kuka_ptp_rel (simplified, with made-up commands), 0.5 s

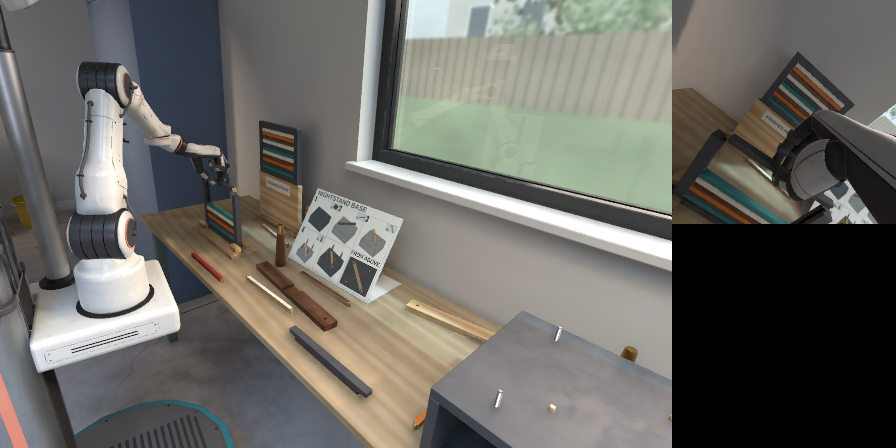R joints -67 20 100 -86 58 85, 478 538 1028, 34 1 -94, 93 17 34, 8, tips 21 51 176, 34 81 178, 10 80 178, -14 61 79, -31 59 72. Torso joints 499. Base. Camera 71 -948 1461, 52 77 -38, 84 -54 5

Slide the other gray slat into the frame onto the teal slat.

PTP_REL {A1 -0.03, A2 0.25, A3 0.84, A4 -0.93, A5 -1.92, A6 2.39}
GRIP(0.0)
